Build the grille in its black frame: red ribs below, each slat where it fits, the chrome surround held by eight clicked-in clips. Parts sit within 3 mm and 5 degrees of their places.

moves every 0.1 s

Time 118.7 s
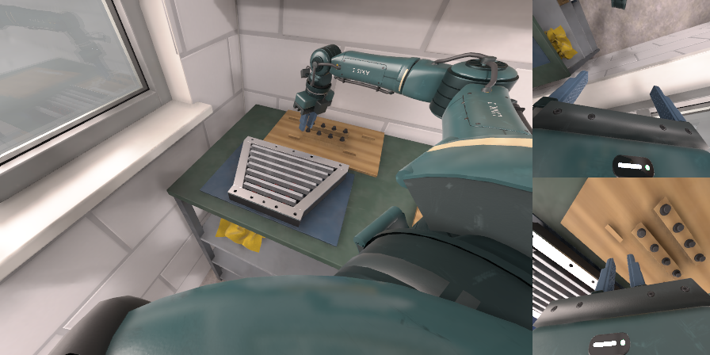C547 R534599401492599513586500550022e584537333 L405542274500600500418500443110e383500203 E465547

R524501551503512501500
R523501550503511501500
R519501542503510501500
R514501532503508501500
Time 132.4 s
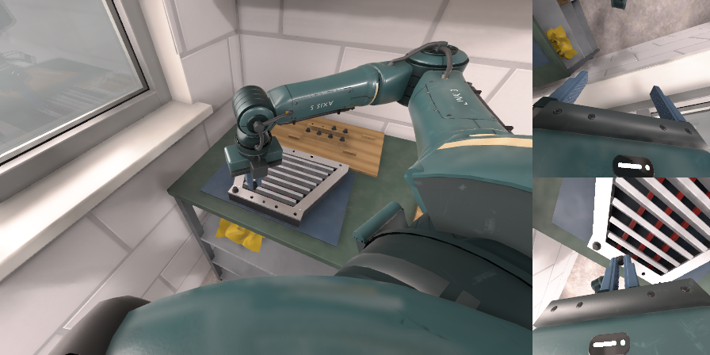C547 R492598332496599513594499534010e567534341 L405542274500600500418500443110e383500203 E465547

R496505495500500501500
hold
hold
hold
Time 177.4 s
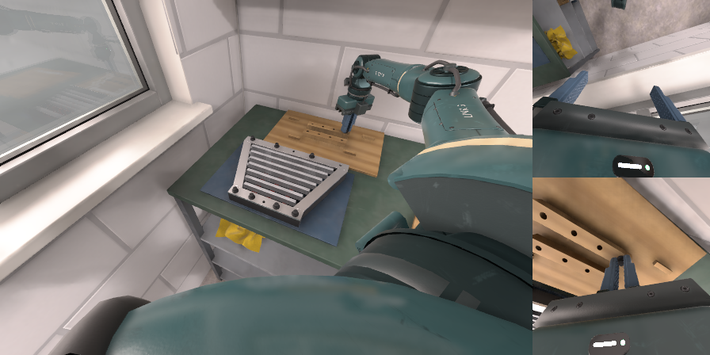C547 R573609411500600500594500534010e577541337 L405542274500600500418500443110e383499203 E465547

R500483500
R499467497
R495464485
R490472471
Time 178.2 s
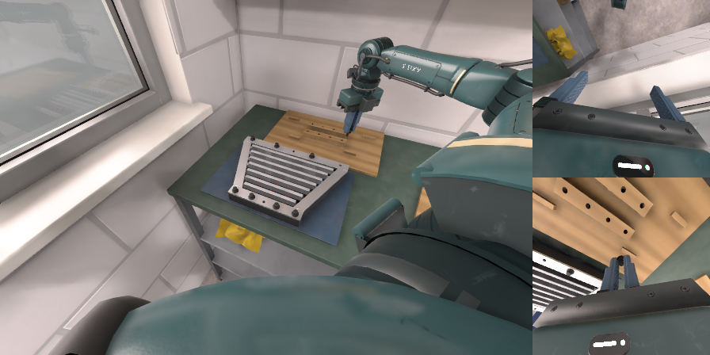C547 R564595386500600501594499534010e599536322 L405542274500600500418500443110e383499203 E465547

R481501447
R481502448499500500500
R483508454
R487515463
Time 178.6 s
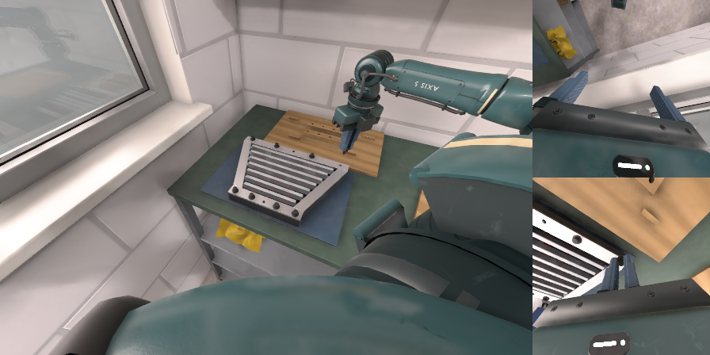C547 R557596366501600501594499534010e608538311 L405542274500600500418500443110e383499203 E465547

R492514478
R497507491
hold
hold
R500504500
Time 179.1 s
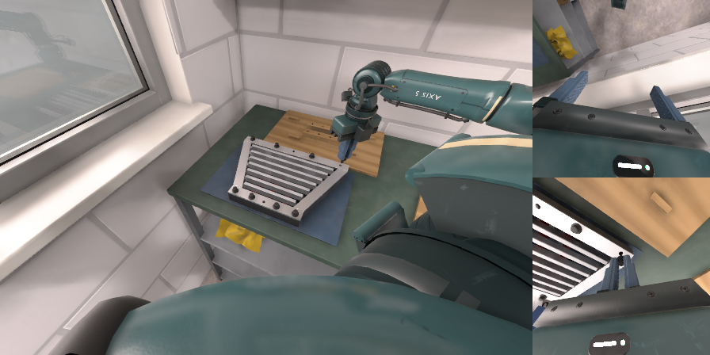C547 R556599361500600500594500534010e609538309 L405542274500600500418500443110e383499203 E465547

R500508501
R500510501
R500509500
R500510500
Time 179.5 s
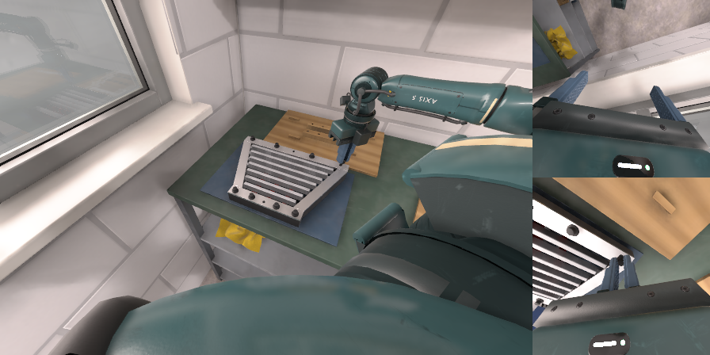C547 R556602362500600499594500534010e609538310 L405542274500600500418500443110e383499203 E465547

R500512500
R500513500
R500512500501500500500
R500511501
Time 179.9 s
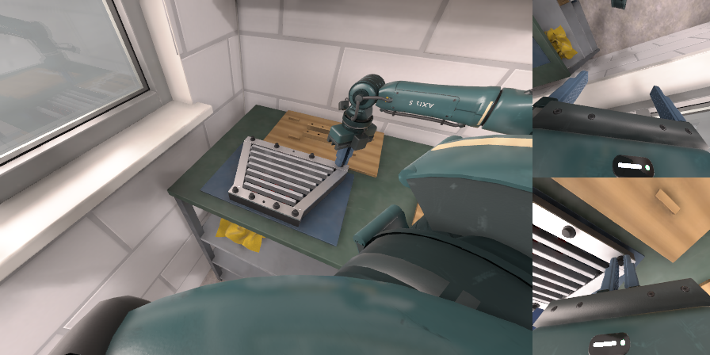C547 R556606362500600501594500534010e609538311 L405542274500600501418500443110e383500203 E465547

hold
R500505500
R500499500
R500497500
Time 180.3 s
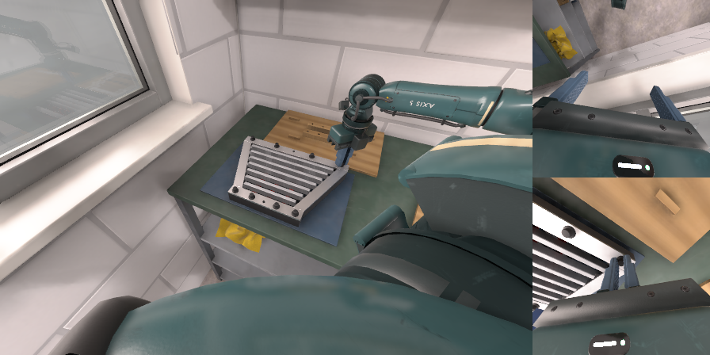C547 R556605361500600500594500534010e609538310 L405542274500600500418500443110e383499203 E465547

hold
hold
hold
R500497500500500500510
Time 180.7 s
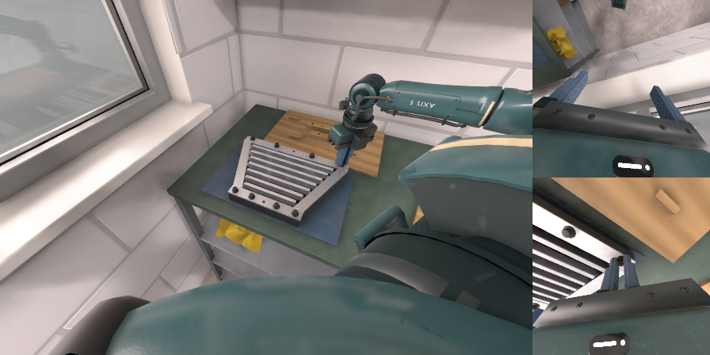C547 R556606361500600500594500534010e609538310 L405542274500600500418500443110e383499203 E465547

hold
hold
R500500500
hold
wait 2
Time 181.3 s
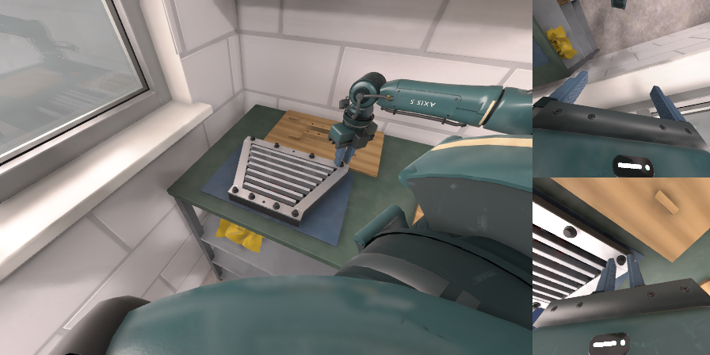C547 R556605362500600500594500534020e609538310 L405542274500600500418500443110e383499203 E465547

R500488499
R499475498500500500540
R498470496
R497473494e501503497
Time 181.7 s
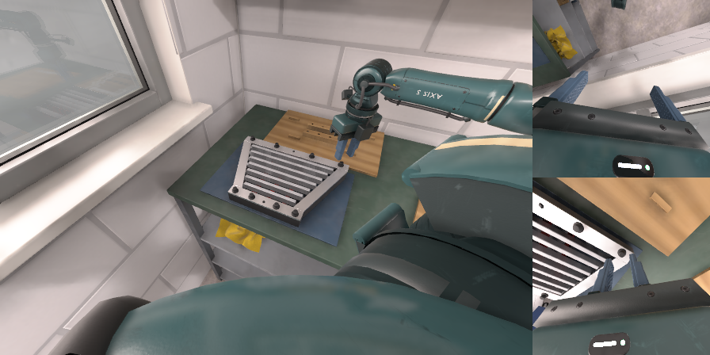C547 R555596361500600500594500534034e609538309 L405542274500600500418500443110e383499203 E465547

R497474493e501503497
R497474493e500501498
R497474493e500499500
R497478494e499499500
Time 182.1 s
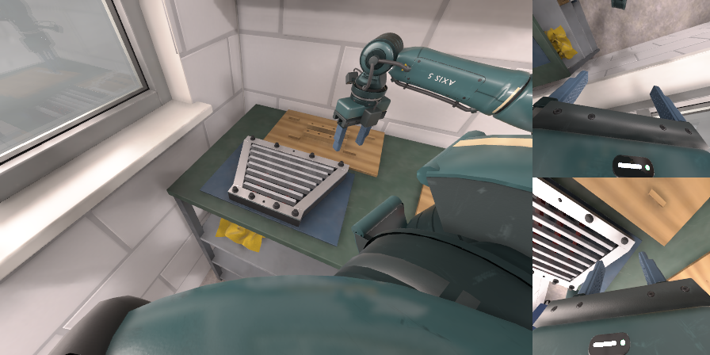C547 R554586358500600501594500534060e610538308 L405541274500600500418500443110e383499203 E465547

R499486497e498500501
hold
R500500500
hold
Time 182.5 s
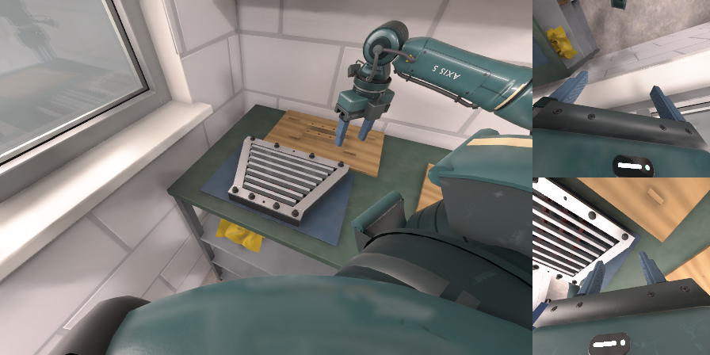C547 R554582357500600500594500534060e610538308 L405542274500600500418500443110e383499203 E465547

hold
hold
hold
hold
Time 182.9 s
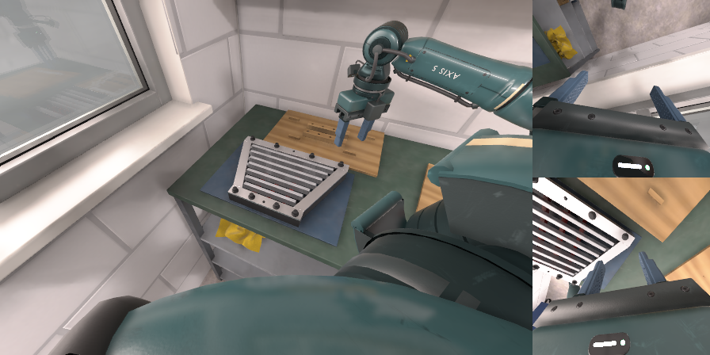C547 R554582357500600500594500534060e610538309 L405542274500600500418500443110e383499203 E465547

hold
hold
hold
hold
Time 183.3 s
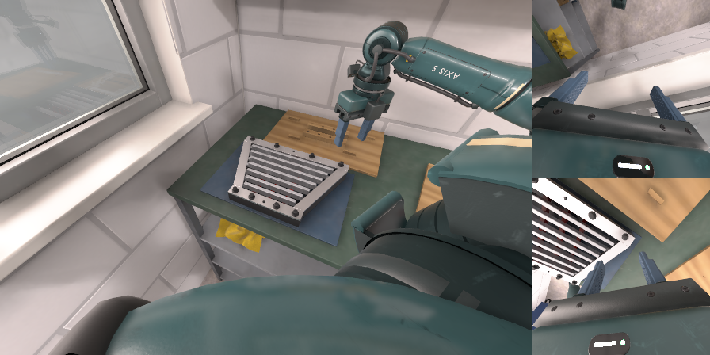C547 R554582357500600500594500534060e610538309 L405542274500600500418500443110e383499203 E465547

done
